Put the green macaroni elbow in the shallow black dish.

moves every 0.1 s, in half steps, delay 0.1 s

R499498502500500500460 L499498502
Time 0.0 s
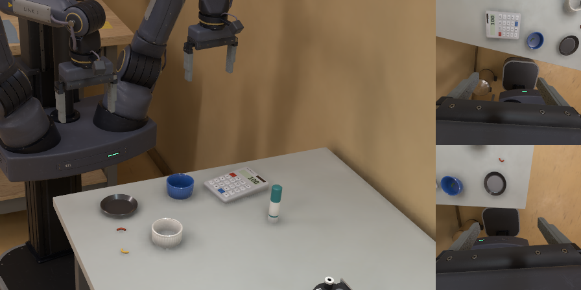C529 R441685605500600500416500446110e371626641 L510674646500600500416500446110e490625722

R513504505500506500460
R534514511500514500460
R560526517501522498500
R580534520499528497460
R590540522499530497460
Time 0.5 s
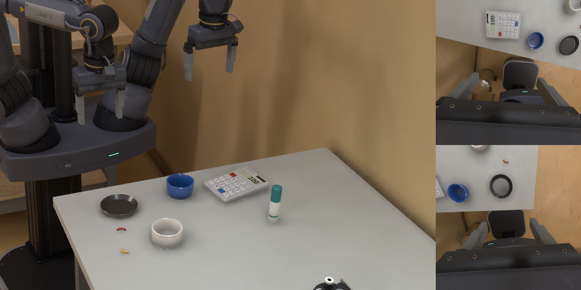C529 R450689607500600500410501457073e377627639 L510674646500600500416500446110e490625721

R591544524501530498460
R589546524501530498465
R588550523499530497500
R586556520500530496500
R584560522500530496500
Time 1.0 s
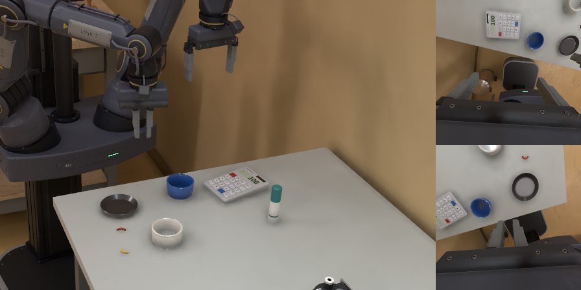C529 R475702613501600500401501483016e397631635 L510674647500600500416500446110e490625722

R576566519499530497500
R572572519499530497500
R561570515501530496500
R545564511501530496500
R529552507499528497500
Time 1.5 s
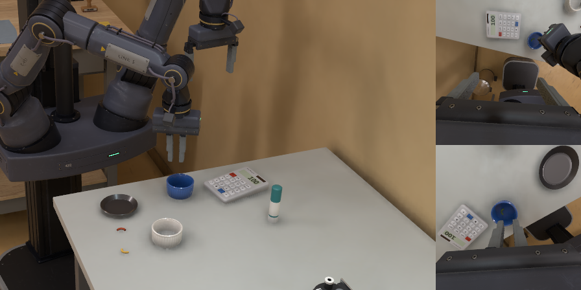C529 R494721617503600500401503511016e417641636 L510674647500600500416500446110e490625722

R517540506499522497500
R507524503499514497500
R500510500
hold
hold
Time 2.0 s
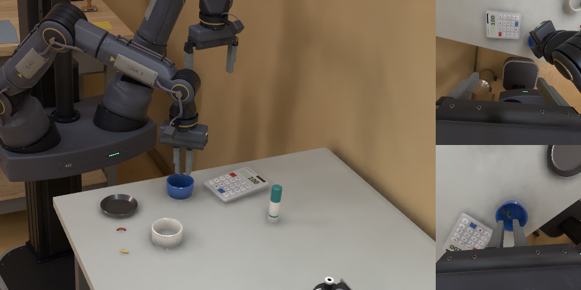C529 R497728618504600498403504525016e423644637 L510674647500600500416500446110e490625722

hold
hold
hold
R495496502
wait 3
R498514499
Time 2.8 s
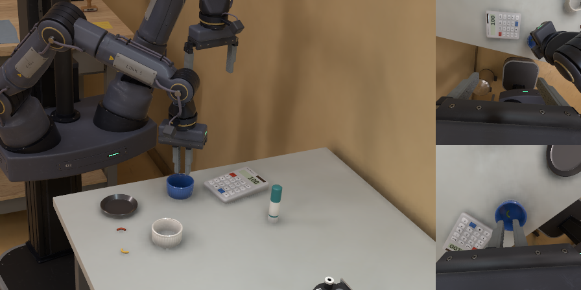C529 R497728618504600498403504525016e422644637 L510674647500600500416500446110e490625722

R498532499
R498544499500502500500
R498546499
R498540499
R497532501
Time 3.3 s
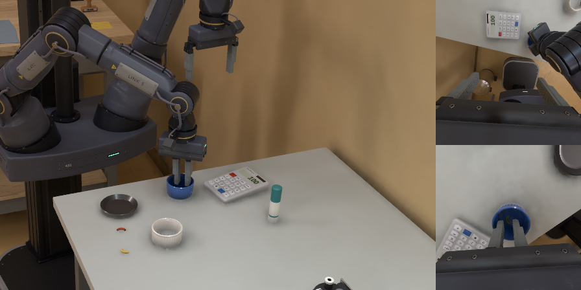C529 R497737618504600498404504526016e425646636 L510674647500600500416500446110e490625722

R497522501
R497514501
hold
hold
R498500499500500500497
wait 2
